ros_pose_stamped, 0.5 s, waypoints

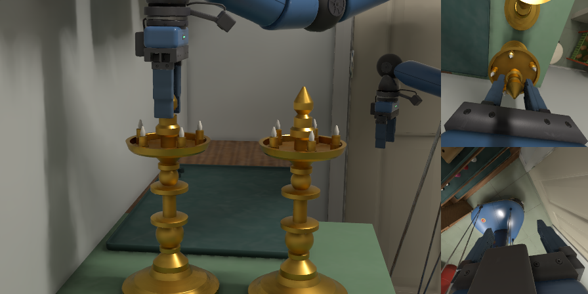R 272 -215 843, 0 0 -100, 0 -100 0, 94. L 348 820 1081, 1 1 -100, -38 93 1, 42. Base. Camera -180 1589 1230, 48 -85 -22, -87 -49 0
right_pose: {position: {x: 0.2719, y: -0.2150, z: 0.8427}, orientation: {x: 1.000, y: 0.000, z: 0.000, w: 0.000}}
right_gripper: {position: 0.0940}
left_pose: {position: {x: 0.3483, y: 0.8201, z: 1.0814}, orientation: {x: -0.192, y: 0.981, z: 0.006, w: 0.005}}
left_gripper: {position: 0.0419}
base: {forward: 0.0000, left: 0.0000, turn_left: 0.000}

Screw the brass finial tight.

right_pose: {position: {x: 0.2720, y: -0.2153, z: 0.8429}, orientation: {x: 1.000, y: 0.000, z: 0.000, w: 0.000}}
left_pose: {position: {x: 0.3495, y: 0.8233, z: 1.1369}, orientation: {x: -0.190, y: 0.972, z: 0.116, w: 0.080}}
left_gripper: {position: 0.0940}
base: {forward: 0.0000, left: -0.0001, turn_left: 0.000}
